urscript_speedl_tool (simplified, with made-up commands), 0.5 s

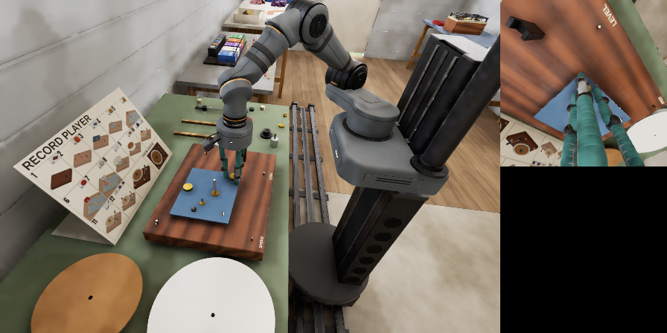R -21 561 597, 0 100 0, 99 0 -17, 36. Base. Camera 651, 4 66 75, 100 -6 0

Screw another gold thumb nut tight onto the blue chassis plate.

speedl(in_tool([0.000, 0.000, 0.000, 0.01, 0.00, -2.08]), a=5)
rq_move(183)
set_base([0.000, 0.000, 0.000])
